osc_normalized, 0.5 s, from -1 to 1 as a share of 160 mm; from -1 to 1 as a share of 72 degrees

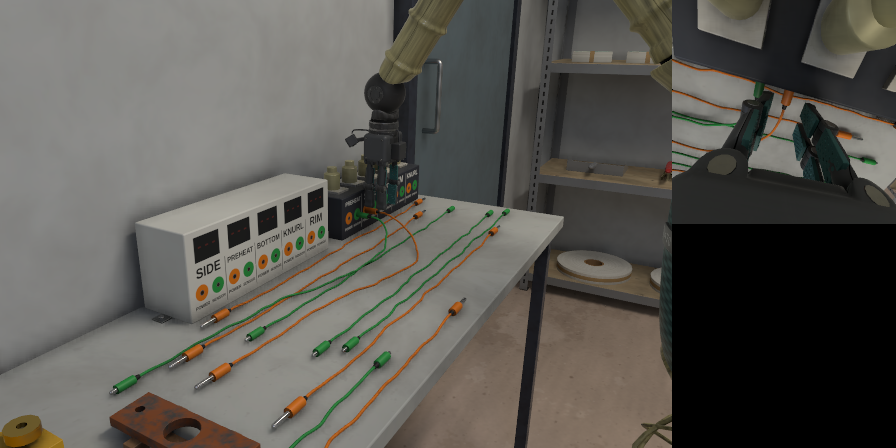R 672 -420 79, 2 -1 -100, -29 -96 1, 38. Camera 423 799 433, 26 -91 -32, -96 -28 -1

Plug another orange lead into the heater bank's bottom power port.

[-0.124, -0.166, 0.066, 0.000, -0.003, -0.351, -0.01]
